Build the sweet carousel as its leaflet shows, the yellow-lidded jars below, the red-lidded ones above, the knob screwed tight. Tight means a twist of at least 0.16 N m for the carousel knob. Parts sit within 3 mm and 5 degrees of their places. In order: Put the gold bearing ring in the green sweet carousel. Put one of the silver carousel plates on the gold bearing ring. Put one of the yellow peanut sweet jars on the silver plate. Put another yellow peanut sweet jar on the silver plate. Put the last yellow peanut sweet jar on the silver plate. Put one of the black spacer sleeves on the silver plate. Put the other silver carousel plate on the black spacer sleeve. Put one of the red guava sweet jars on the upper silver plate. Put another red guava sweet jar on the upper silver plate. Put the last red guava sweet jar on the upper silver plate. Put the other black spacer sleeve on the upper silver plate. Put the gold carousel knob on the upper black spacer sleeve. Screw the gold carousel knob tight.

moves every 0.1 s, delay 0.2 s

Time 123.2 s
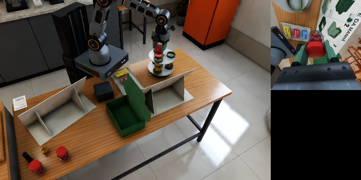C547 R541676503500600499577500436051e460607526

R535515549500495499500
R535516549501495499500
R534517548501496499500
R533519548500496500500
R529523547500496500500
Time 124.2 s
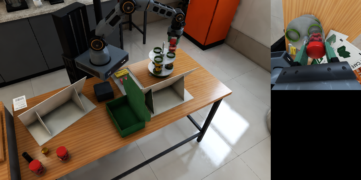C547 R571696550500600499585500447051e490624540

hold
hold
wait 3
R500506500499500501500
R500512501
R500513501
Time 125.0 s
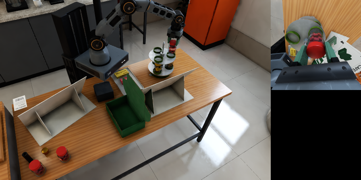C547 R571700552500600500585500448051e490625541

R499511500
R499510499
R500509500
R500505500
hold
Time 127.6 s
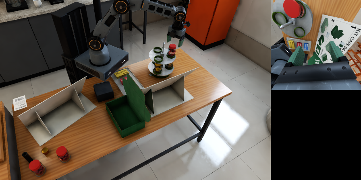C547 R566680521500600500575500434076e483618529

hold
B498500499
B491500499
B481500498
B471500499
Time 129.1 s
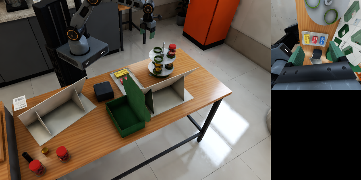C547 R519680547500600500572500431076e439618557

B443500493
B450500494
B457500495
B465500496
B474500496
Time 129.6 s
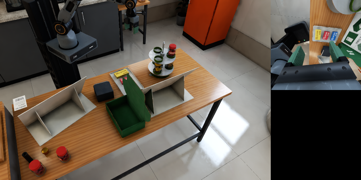C547 R494680563500600500570500429076e413618576

B484500498
B495500498
B505500493
B516499483
B527499470
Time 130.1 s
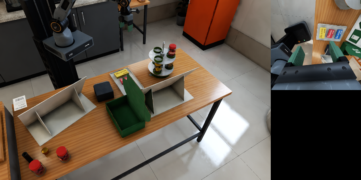C547 R486680568500600500570500428076e403618583

R501500497 B536498460
B545498452
R500500498 B553497445
B558496439
R500501498 B562496435
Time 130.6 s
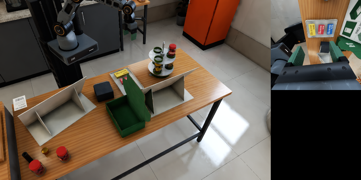C547 R494680536500600500559500419076e412618565

B565496435
B565496434
B563496434
B560496439
B554497445
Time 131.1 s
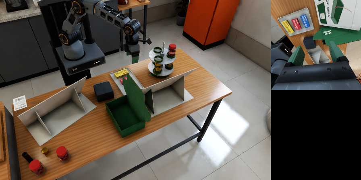C547 R497680481500600500539500408076e426618525

B547497453
B539498461
R500499501 B529498471
B519499483
R501499503500500500500 B508499494
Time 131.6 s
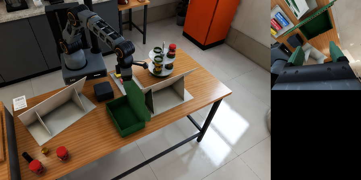C547 R489680429500600500518500402076e428618490

hold
hold
R499500500
hold
hold
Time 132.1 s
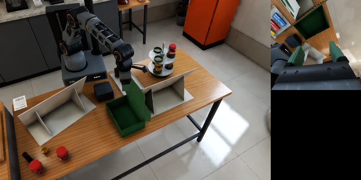C547 R488680425500600500516500401076e429618484

hold
hold
hold
hold
R492506495 B500500500
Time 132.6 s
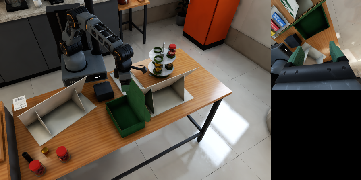C547 R488680425500600500516500401076e429618484

R482512488500501500500
R471520480500502500500
R462526474500502500500
R458529471500503500500
R457530470500503500500
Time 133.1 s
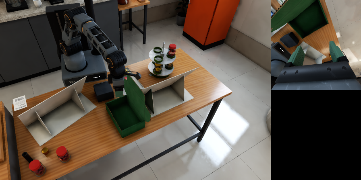C547 R480685419500600500514500401076e426618482

R456531470500503500500
R456531470500503500500
R456530470
R457530469499502500500
R457530469499503500500
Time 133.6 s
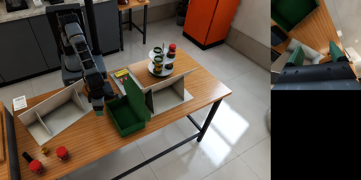C547 R454704401500600501509501400076e419622472

R457531470500503501500
R457531470500503501500
R456531469500503500500
R456530469499503500500
R457530469499503500500
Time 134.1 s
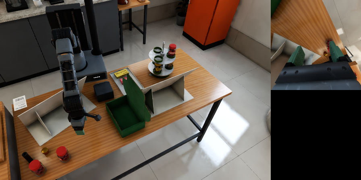C547 R430721384500600501503501400076e412632459

R459529470499503500500
R461528472
R470521478500501500500
R480514486500501500500
R491507493499501501500
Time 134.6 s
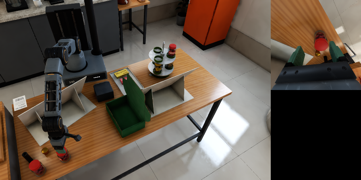C547 R407737368500600501499501400076e402651445

hold
hold
hold
hold
hold
hold
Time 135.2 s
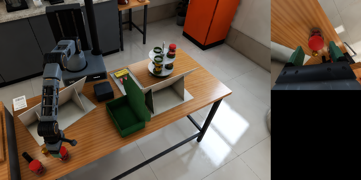C547 R403740365500600500498500400076e400657443

R500509499
R499519499
R499521500
R500515500
R500508500
hold
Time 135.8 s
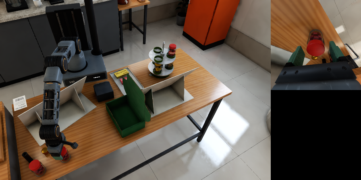C547 R403746365500600500498500400076e400661442

hold
R500500500500500500460
R500500500500500500460
R500500500500500500460
hold
R500500500500500500460
R500500500500500500460
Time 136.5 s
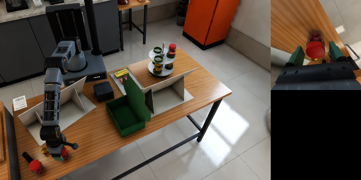C547 R403748365500600500498500400072e400662441

R500500500500500500460
R500500500500500500490
R500500500500500500490
R500500500500500500490
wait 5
R500489500
R500476500500499499500
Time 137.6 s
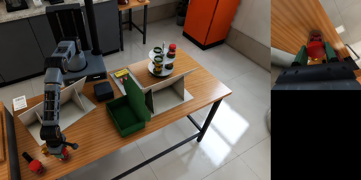C547 R403748365499600500498500400051e400662441

R500459501500495499500
R500447503500492500500
R500440504500491500500
R500438504500489500500
R500438504501488500500
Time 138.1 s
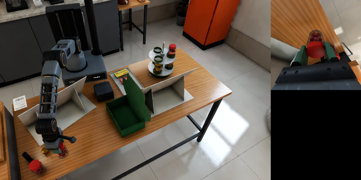C547 R403732365500600500504500400051e399652445

R502439506501488500500
R506440510500486500500
R510442515500482500500
R517448524500478500500
R524455531500475500500
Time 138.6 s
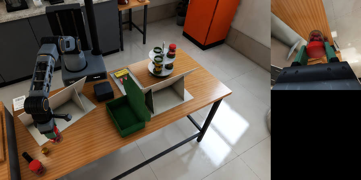C547 R404698369500600500528500404051e400637453

R530465538500472500500
R535476543501470500500
R537485546501470500500
R538489547501470500500
R539491547501470500500
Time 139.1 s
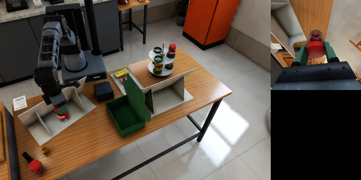C547 R418676387500600500570500429051e404619471

R539492547501469500500
R539493547500470500500
R538492547500470499500
R538492547501470499500
R539492546501470500500
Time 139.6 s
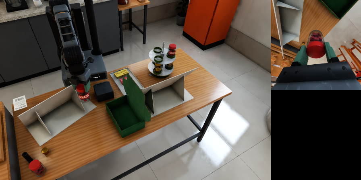C547 R439672413499600499598500479051e407609491

R540492546501470500500
R539492547501469500500
R538492547501469500500
R539492547500470499500
R540492546500470499500
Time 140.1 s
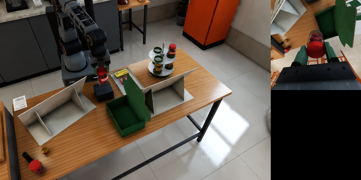C547 R458668437500600500595500530051e407605504

R539492547501470500500
R539492547501470500500
R540492546501470500500
R540492547501470500500
R540493547500469499500
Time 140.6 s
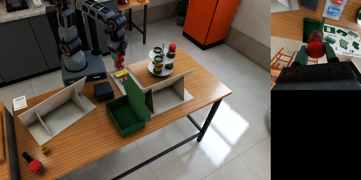C547 R481663465500600500558500581051e409605509

R540493547500469499500
R540492547501470500500
R540492547501470500500
R540493547500470500500
R540494547500470500500
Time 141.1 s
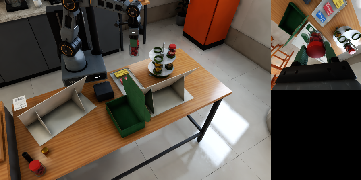C547 R503658492500600500504500600051e420607511

R540498547501470499500
R540508546501471499500
R539519543500472500500
R536531538500475500500
R532541532501479500500
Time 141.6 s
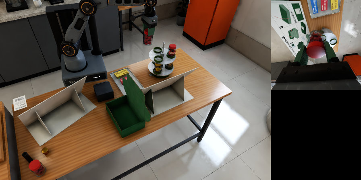C547 R524657517500600500449500586051e440617517

R526548525501483499500
R523553520500486499500
R519554516500489500500
R516552513500491500500
R512540509500493499500
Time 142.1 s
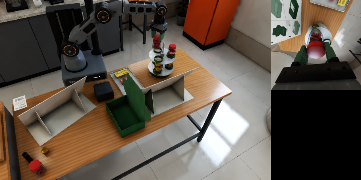C547 R540680534500600500421500561051e456631524

R508527506500496499500
R504513503
hold
hold
hold
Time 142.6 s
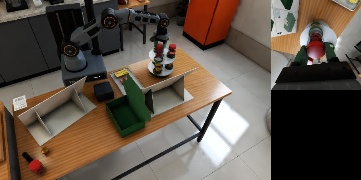C547 R546699538500600500415500552051e462640526

hold
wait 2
R499506499501499500500
R499512499
R500513499
R500511500
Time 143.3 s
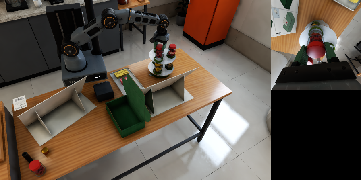C547 R546701538500600501414500551051e462640526

R499510500
R499508500
hold
hold
hold
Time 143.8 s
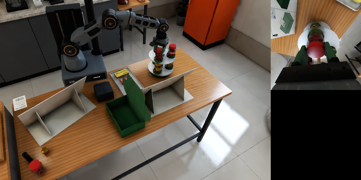C547 R546707538500600501414500552051e463641526

R500500500500500500511
hold
hold
hold
hold
hold
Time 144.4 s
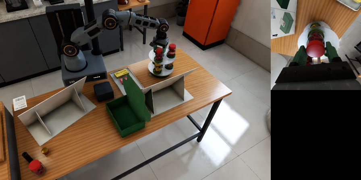C547 R546707538500600501414500552062e463642526

R500494499
R500484499
R497470499500502500514
R492456498499505500500
R486448494499510501500
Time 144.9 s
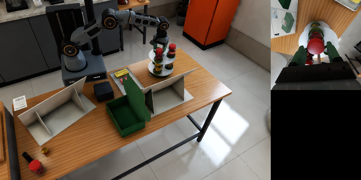C547 R546702538500600501415500552062e463641526

R479447488499516501500
R472454478498522502500
R465465469498528502500
R461479461499532502500
R459493457499534503500
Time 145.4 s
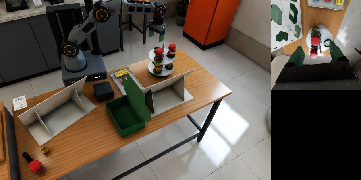C547 R535676531498600498434500575076e453628523

R459503455499535504500
R460508454499535504500
R459510454499535503500
R459510454499535503500
R459510454500535504500
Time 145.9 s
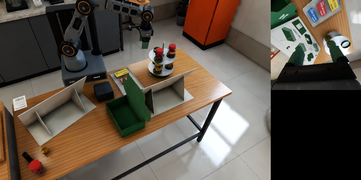C547 R513674506493600500493499600076e434613515

R460510454501535504500
R460510454501535503500
R460510455501536503500
R460510455501535503500
R461510455501535503500
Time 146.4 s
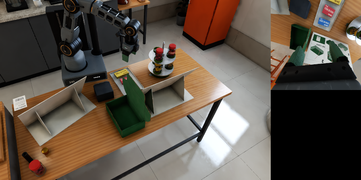C547 R491679481490599508557499582076e421608508

R461511455502535502500
R461512455502535501500
R461514455502535501500
R462516456502535502500
R462517456502534501500
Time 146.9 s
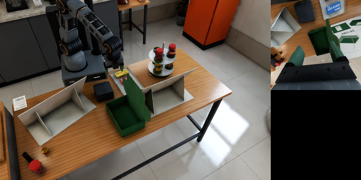C547 R469685456496598518596499528076e414607502

R462519457502534500500
R462521457502534500500
R463522457502534500500
R463523456502534499500
R463523457502533499500
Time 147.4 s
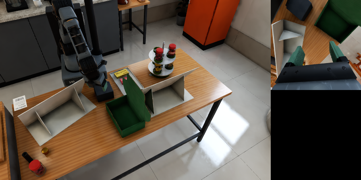C547 R451694434507597523595500470076e410609491

R463523456501534499500
R463523456501534499500
R462523456501533498500
R462524455500534498500
R462524455500534498500
